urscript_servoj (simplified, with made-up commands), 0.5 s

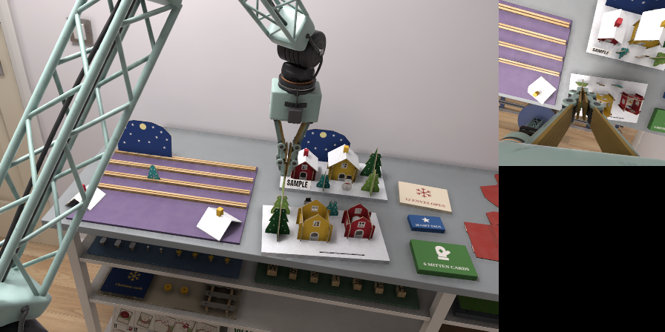R joints 27 34 98 0 48 -35, 726 -358 183, 0 0 -100, 14 -99 0, 1. Torso joints 56. Camera -255 -398 857, 81 12 -57, 18 -98 5
servoj([0.4765, 0.5907, 1.7025, 0.0046, 0.8462, -0.6174])
rq_move(253)
set_torso([0.056])

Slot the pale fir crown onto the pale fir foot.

servoj([0.4750, 0.6116, 1.7148, 0.0049, 0.8134, -0.6164])
rq_move(255)
